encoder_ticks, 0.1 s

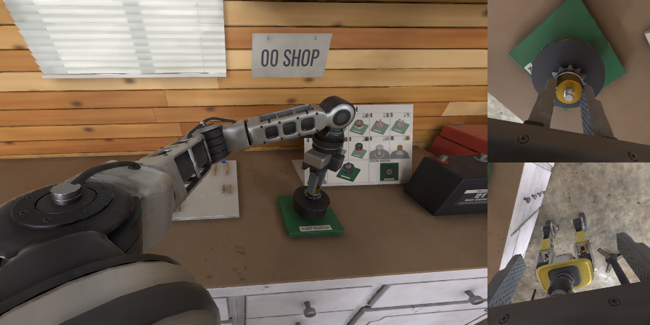R joints 136 28 -85 90 -46 114 -107, 325 -103 433, 0 0 -100, 0 -100 0, 110. L joints 75 42 -65 86 78 -104 133, 504 244 122, -1 0 -100, 100 5 -1, 29. Torso joints 464. Base. Head 50 33. Camera 97 68 458, 54 64 -54, 77 -64 0
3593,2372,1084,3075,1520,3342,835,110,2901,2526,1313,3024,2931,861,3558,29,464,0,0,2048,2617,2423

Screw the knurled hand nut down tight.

3593,2372,1085,3075,1521,3342,835,110,2900,2526,1314,3025,2931,860,3568,0,464,0,0,2048,2617,2422
